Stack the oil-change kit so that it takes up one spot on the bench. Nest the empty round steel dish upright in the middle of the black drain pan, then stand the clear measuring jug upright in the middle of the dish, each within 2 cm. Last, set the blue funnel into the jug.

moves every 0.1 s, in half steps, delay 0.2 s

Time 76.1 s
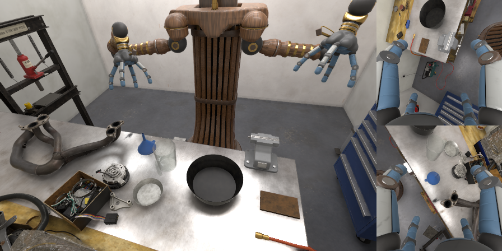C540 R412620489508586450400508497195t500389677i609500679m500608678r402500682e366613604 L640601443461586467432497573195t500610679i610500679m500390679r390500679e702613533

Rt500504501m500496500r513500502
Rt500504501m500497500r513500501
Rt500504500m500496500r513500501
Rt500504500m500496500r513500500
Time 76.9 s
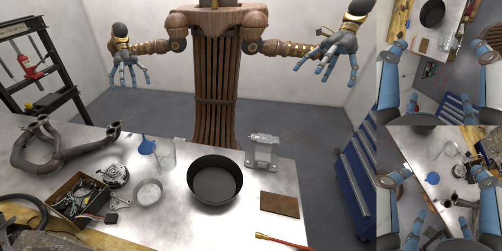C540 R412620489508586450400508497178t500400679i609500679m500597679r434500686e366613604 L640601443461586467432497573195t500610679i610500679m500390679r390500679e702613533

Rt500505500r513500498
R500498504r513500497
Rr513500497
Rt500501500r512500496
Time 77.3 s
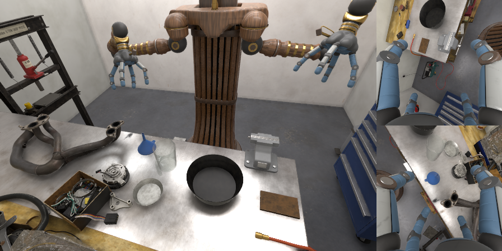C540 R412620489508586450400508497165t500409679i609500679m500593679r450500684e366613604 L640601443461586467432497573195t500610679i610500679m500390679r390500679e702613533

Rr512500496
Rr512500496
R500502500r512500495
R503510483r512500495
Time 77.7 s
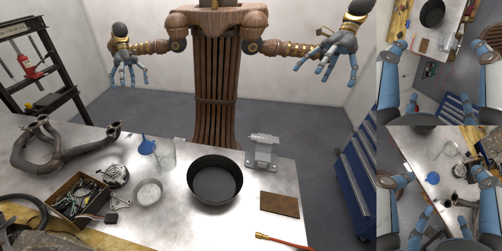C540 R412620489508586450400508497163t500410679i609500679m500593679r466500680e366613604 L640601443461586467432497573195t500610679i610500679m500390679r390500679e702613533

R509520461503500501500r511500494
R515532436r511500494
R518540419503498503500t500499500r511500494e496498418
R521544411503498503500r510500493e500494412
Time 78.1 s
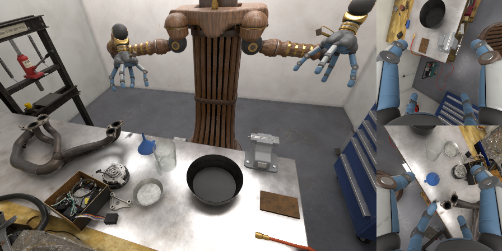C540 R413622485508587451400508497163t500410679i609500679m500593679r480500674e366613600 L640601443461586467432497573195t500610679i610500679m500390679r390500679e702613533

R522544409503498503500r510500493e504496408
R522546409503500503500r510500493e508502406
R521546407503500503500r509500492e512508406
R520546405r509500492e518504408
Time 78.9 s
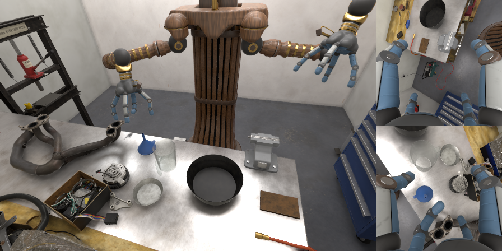C540 R421643444507590458400505495164t500409679i609500679m500593679r505500656e368613560 L640601443461586467432497573195t500610679i610500679m500390679r390500679e702613533

R521546407501498502500r507500491e539506416
R519546408503498501500r507500490e543506417
R519548408503500503500r506500490e548506417
R520546405502500504500r506500490e554504416
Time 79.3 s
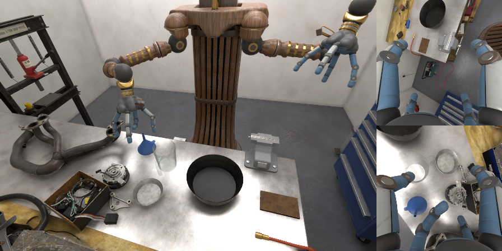C540 R425653422506592462400504494164t500409679i609500679m500593679r514500644e376614540 L640601443461586467432497573195t500610679i610500679m500390679r390500679e702613533

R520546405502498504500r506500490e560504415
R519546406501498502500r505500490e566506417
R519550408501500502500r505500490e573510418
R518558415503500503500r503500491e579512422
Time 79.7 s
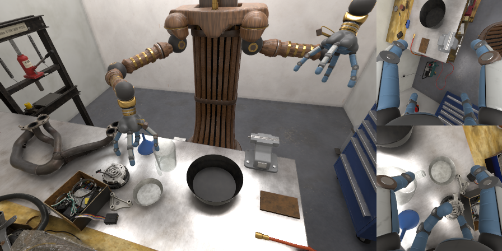C540 R429664401505594466400502493164t500409679i609500679m500593679r522500632e387615521 L640601443461586467432497573195t500610679i610500679m500390679r390500679e702613533

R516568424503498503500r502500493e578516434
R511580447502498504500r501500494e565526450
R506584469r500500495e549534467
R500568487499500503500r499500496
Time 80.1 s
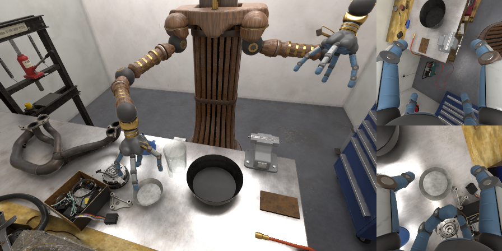C540 R433678382504595470400502492164t500409679i609500679m500593679r526500621e404617504 L640601443461586467432497573195t500610679i610500679m500390679r390500679e702613533

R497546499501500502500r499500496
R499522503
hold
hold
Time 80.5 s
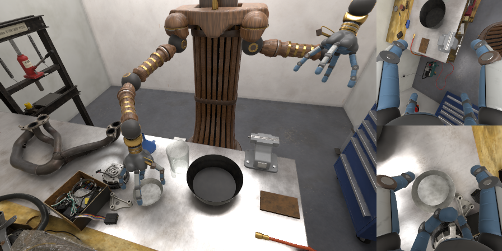C540 R434693377502596472400500491164t500409679i609500679m500593679r526500615e411622500 L640601443461586467432497573195t500610679i610500679m500390679r390500679e702613533

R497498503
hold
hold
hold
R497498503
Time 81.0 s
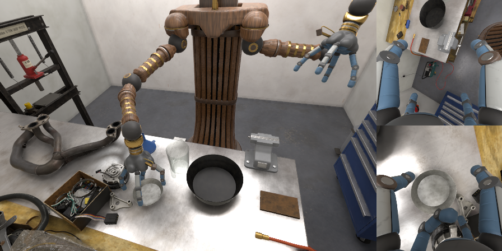C540 R434694377502596471400500492164t500409679i609500679m500593679r526500613e411623500 L640601443461586467432497573195t500610679i610500679m500390679r390500679e702613533

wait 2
R499500503t500499500
R500514500
R502530499
R504540498
R505544498
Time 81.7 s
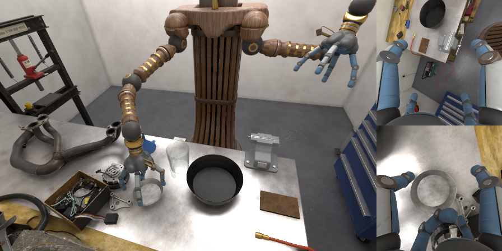C540 R434695377502596471400500492164t500409679i609500679m500593679r526500613e411624500 L640601443461586467432497573195t500610679i610500679m500390679r390500679e702613533

R505542498e522514490
R504532500
R499516503
hold
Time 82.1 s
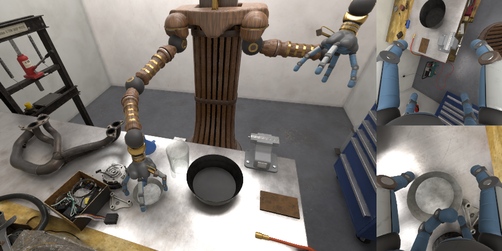C540 R435705376502596472400500492164t500409679i609500679m500593679r526500613e415628499 L640601443461586467432497573195t500610679i610500679m500390679r390500679e702613533

hold
hold
hold
hold
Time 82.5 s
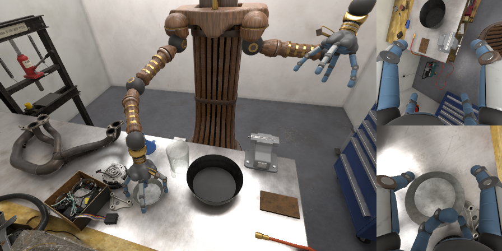C540 R435707375502596471400500492164t500409679i609500679m500593679r526500613e415629499 L640601443461586467432497573195t500610679i610500679m500390679r390500679e702613533

R501498502
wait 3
Rt500512500m500491501
hold
Rt500511500m500491501
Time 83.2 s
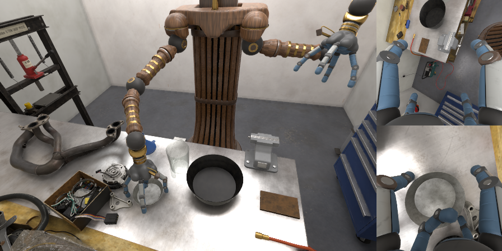C540 R436707375502596471400500492163t500409679i609500679m500592679r526500613e415629498 L640601443461586467432497573195t500610679i610500679m500390679r390500679e702613533

Rt500505500m500491501
Rm500492500
hold
Rm500495500
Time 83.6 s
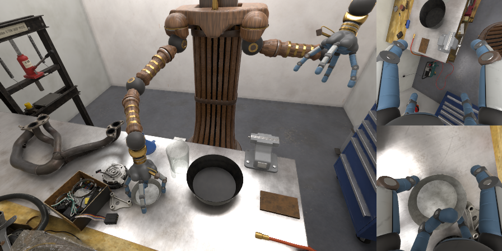C540 R436707375502596471400500492138t500422679i609500679m500580680r526500613e415629498 L640601443461586467432497573195t500610679i610500679m500390679r390500679e702613533

Rm500493500
Rt500502500m500492500
Rt500503500m500492500
Rt500505500m500492500
Rt500506500
R499494503
R499480503
R500462504
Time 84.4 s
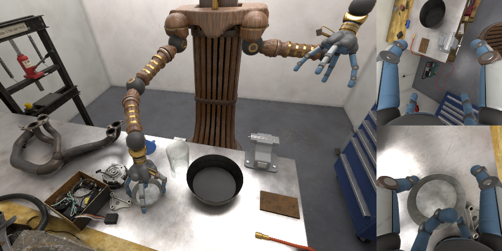C540 R436707375502596471400500492135t500422679i609500679m500576680r526500613e415629498 L640601443461586467432497573195t500610679i610500679m500390679r390500679e702613533

R500440504
R497424503
R501418502e497458493
R506418504e498458492
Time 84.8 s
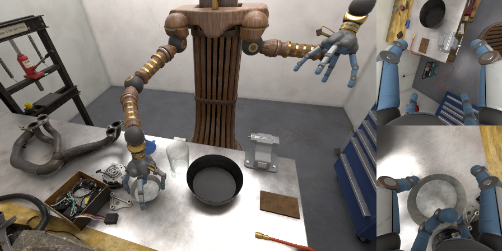C540 R436698375502596471400500492135t500422679i609500679m500577680r526500613e414626499 L640601443461586467432497573195t500610679i610500679m500390679r390500679e702613533

R513416505e500456491
R520418506e506460489
R529422506e511464486
R535428508e512468488
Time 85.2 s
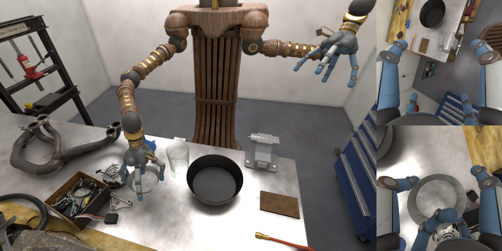C540 R438680376502596471400500492135t500422679i609500679m500577680r526500613e411617498 L640601443461586467432497573195t500610679i610500679m500390679r390500679e702613533

R530444508e512470488
R520462506
R510480502
hold
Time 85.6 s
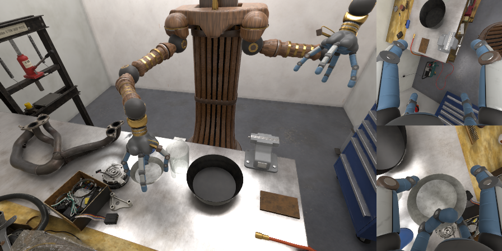C540 R445666377502596471400500492135t500422679i609500679m500577680r526500613e411609497 L640601443461586467432497573195t500610679i610500679m500390679r390500679e702613533

hold
hold
R517496508
R540494510500498500500
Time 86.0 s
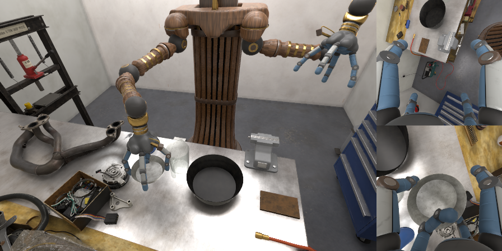C540 R446665376502596471400500492135t500422679i609500679m500577680r526500613e412608496 L640601443461586467432497573195t500610679i610500679m500390679r390500679e702613533

R565492512500496500500
R585492514500496500500e529496482
R597496515500496500500e535496480
R600496516500496500500e540500477
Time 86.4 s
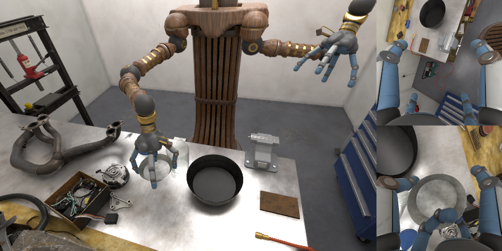C540 R457664378503596471401500490135t500422679i609500679m500577680r526500613e414609495 L640601443461586467432497573195t500610679i610500679m500390679r390500679e702613533

R601498518500494500500e546506475
R600498516e548504476
R600498516499496498500e548498476
R601498518499494498500e552496474
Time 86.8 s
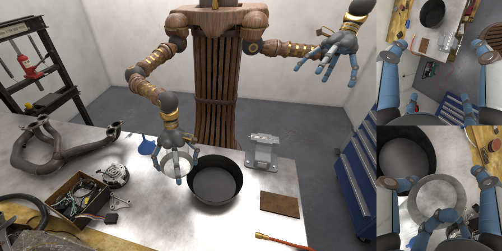C540 R479664380503596471401499486135t500422679i609500679m500577680r526500613e421608490 L640601443461586467432497573195t500610679i610500679m500390679r390500679e702613533

R601496518500494500500e560498473
R600500516500494500500e565500473
R593516515e559510480
R578534513499496498500e555520481
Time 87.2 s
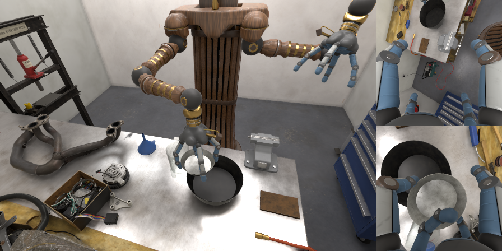C540 R502664383504596471401499483135t500422679i609500679m500577680r526500613e432607485 L640601443461586467432497573195t500610679i610500679m500390679r390500679e702613533

R551558510e536534492
R523574507e522544499
R504580505e512546503
R499582503e512544503
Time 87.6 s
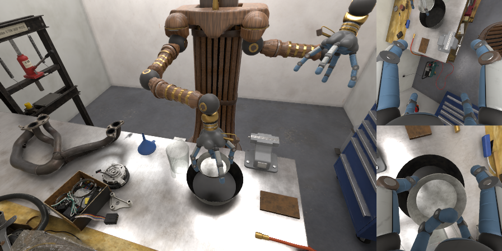C540 R517674385505596472402500481135t500422679i609500679m500577680r526500613e442611482 L640601443461586467432497573195t500610679i610500679m500390679r390500679e702613533

R499582503e513544505
R500578504e515542504
R497570503e513538505
R497556503e514530502
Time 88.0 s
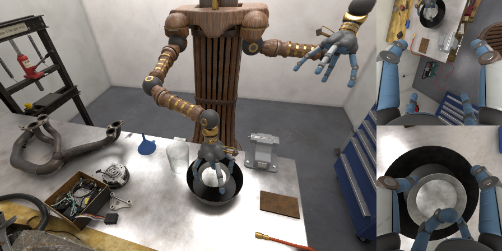C540 R518693385506596472402500480135t500422679i609500679m500577680r526500613e443621483 L640601443461586467432497573195t500610679i610500679m500390679r390500679e702613533

R497540503
R499528503
R499514503
hold
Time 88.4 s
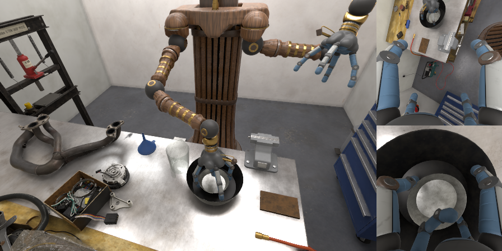C540 R518705385506596472402500480135t500422679i609500679m500577680r526500613e445628484 L640601443461586467432497573195t500610679i610500679m500390679r390500679e702613533

hold
R497496503
hold
hold
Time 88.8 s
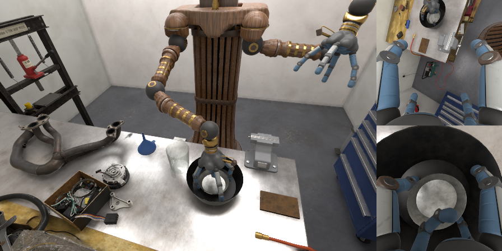C540 R518706385506596471402500480135t500422679i609500679m500577680r526500613e445629484 L640601443461586467432497573195t500610679i610500679m500390679r390500679e702613533

R497496503
hold
hold
hold
Rt500487499m500509500
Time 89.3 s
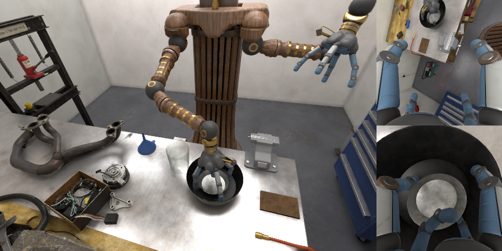C540 R517706385506596471402500480135t500422679i609500679m500577680r526500613e445629484 L640601443461586467432497573195t500610679i610500679m500390679r390500679e702613533

hold
Rt500487498m500509499
Rt500494500m500509499
Rt500498501m500508499
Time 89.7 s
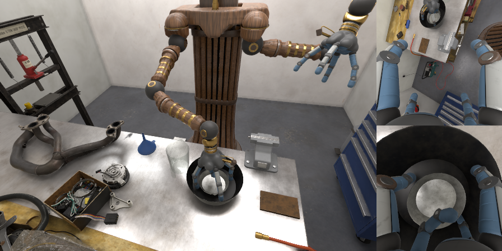C540 R517706385506596471402500480153t500411678i609500679m500584680r526500613e445629484 L640601443461586467432497573195t500610679i610500679m500390679r390500679e702613533

hold
Rt500501501
hold
hold
hold
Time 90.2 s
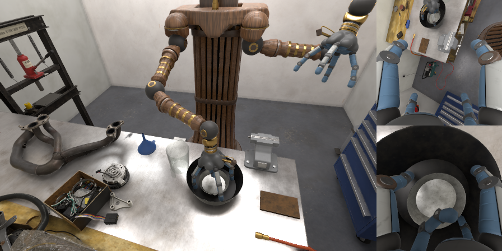C540 R517706385506596471402500480165t500408679i609500679m500592679r526500613e445629484 L640601443461586467432497573195t500610679i610500679m500390679r390500679e702613533

hold
R499498503
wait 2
R499478503t500514500i495500500m500495500r461500555 L477504502t500494500i494500500m500506500r506500500
R499454503t500520500i489500500m500490500r439500566 L453512499498500501500t500489500i489500500m500511500r511500500
R496428502t500518500i489500500m500489500e499462489 L429520495498498501500t500489500i488500500m500512500r512500500
R497408503t500512500i489500500m500489500e497450488 L413526493498498501500t500491500i489500500m500511500r511500500
R496394506t500512500i489500500m500489500r489500504e497444488 L402528492496498502500t500494500i496500500m500504500r504500500
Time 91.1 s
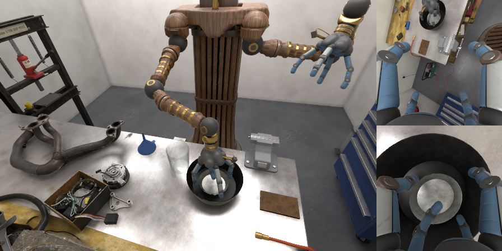C540 R517699385506596471402500480142t500424679i601500679m500585679r485500670e444627484 L634603442460586467432497573182t500601679i601500679m500399679r399500679e701614531

R492394510500502500500t500512500i489500500m500489500 L397528492t500495500i496500500m500504500r504500500
R480398518498504501500t500512500i489500500m500488500 L396530493496500502500t500501501i491500501m500509501r509500501e481506445
R463404530498506501500t500513500i489500500m500488500 L395532491496498502500t500504500i499500500m500501500r501500500e481502443
R447416542496508500500t500513500i489500500m500488500 L395530491497498503500t500500499i500500499m500500499r500500499e480504441
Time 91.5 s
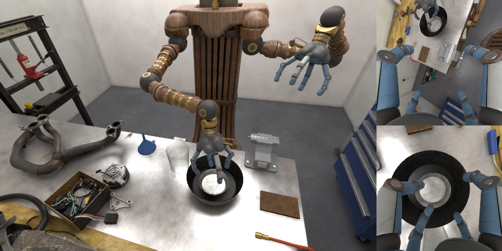C540 R516677386505595470402500481113t500439679i587500679m500572679r466500679e441616483 L612610440461585465431498572166t500592679i593500679m500407679r407500679e699615522

R434430552494510501500t500513500i489500500m500488500 L394530494497498503500t500491501i489500501m500511501r511500501
R425442558494512501500t500513500i489500500m500488500e422478536 L394530494t500497500i501500500m500499500r499500500
R423452562494512501500t500508500i489500500m500487500e423482539 L395530491496500502500
R422458564494512501500t500506500i488500500m500487500e422492546 L397530490496498502500
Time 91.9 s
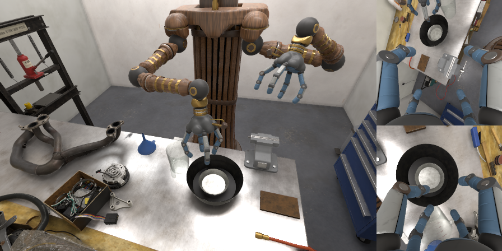C540 R504659395503594466401498488081t500456679i574500679m500557679r466500679e427608487 L589618438460584463429498571155t500590680i585500680m500415680r415500680e694615509

R422462564494512501500t500504500i488500500m500487500e424492550 L397532490496498502500
R418468566496512500500i488500500m500488500e427494553 L395532491497498503500
R416476567496512500500i487500500m500494500e426500560 L395530491497498503500
R414482568494514501500i487500500m500495500e432500562 L395530491495498502500
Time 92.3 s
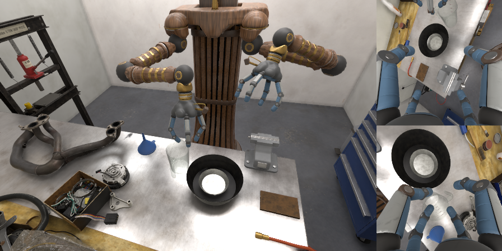C540 R487650409499592460400498497057t500465679i559500679m500541679r466500679e409605499 L566625436460583461428499570164t500592679i591500679m500409679r409500679e684613492

R413488569494514501500i487500500e432504568 L395530491
R413494570494512501500i487500500e437514573 L397530490496498502500
R413498570494512501500t500501499i498500499m500497499r502500499e439518578 L397530490496498502500
R414500568494512501500t500500499i493500500m500500499r499500500e440514585 L395532491496498502500
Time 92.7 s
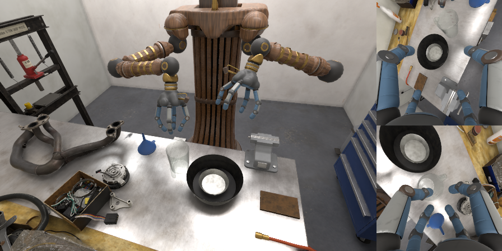C540 R469647424495589455400498507050t500465679i544500679m500535679r466500679e392605514 L543632433460582459427499569164t500592679i591500679m500409679r409500679e670612475

R414502568494514501500i495500500r499500500e445514587 L397532490496498502500
R415502569494514501500t500499500m500501500r499500500e449516591 L397532490496498502500
R415500569494512501500e453518599 L397532490496498502500
R417502569494512501500e460520600 L397530490495498504500
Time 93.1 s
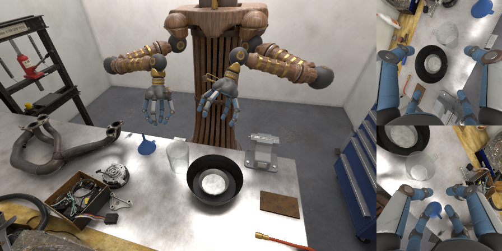C540 R450647439490586451401498517049t500465678i536500679m500535678r465500679e379608534 L520640431460581457426499567164t500592679i591500679m500409679r409500679e650612460

R421514567494514501500e467528601 L398532489
R428536559492516502500e478544596 L404542487496498502500
R441558549490516502500e486556590 L412552485496498502500
R462580533492514502500e500564564 L433568484496498502500
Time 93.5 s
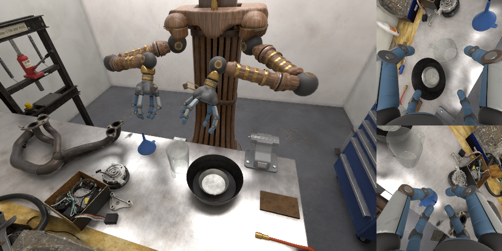C540 R431649453484583447404499527050t500465678i535500679m500535679r465500679e369614557 L497647429459579455425500566164t500592679i591500679m500409679r409500679e629614450

R484586518493514503500 L457578482496498502500
R499570507495510502500e518576516 L478568486497498503500
R503546503496506502500e522578510 L493550490
R503522503e517552503 L502524495
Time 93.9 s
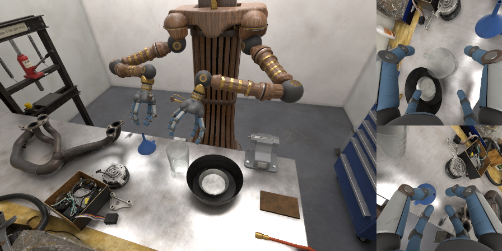C540 R423667459478579443407500537050t500465678i535500679m500535679r465500679e369628573 L482662426460578453424500565164t500592679i591500679m500409679r409500679e614621447

R504506505 L504506500498500501500
R503498503
hold
hold
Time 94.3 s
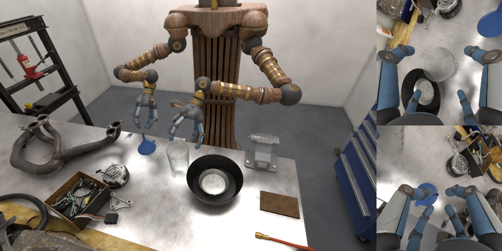C540 R424671460476579443408500538050t500465678i535500679m500535679r465500679e372639575 L482667425459577452424500565164t500592679i591500679m500409679r409500679e614626448

hold
R504498500
R506498499 L505496502
hold
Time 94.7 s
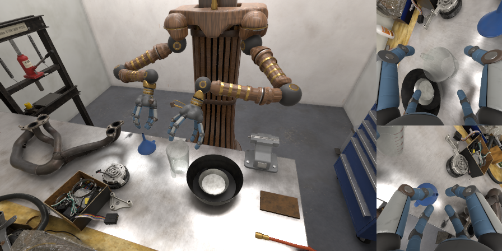C540 R423671459476579443408500538050t500465678i535500679m500535679r465500679e372638575 L482667424459577452424500565164t500592679i591500679m500409679r409500679e614626448

hold
hold
L498512495
L490526487
L485534482e487516501
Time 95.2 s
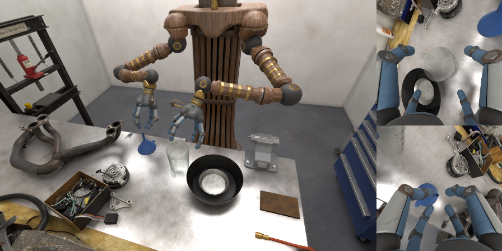C540 R424671459476579443408500538050t500465678i535500679m500535679r465500679e372639574 L482667425459577452424500565164t500592679i591500679m500409679r409500679e614626448

L485538481e485512500
L486540480
L485538481
L486534484
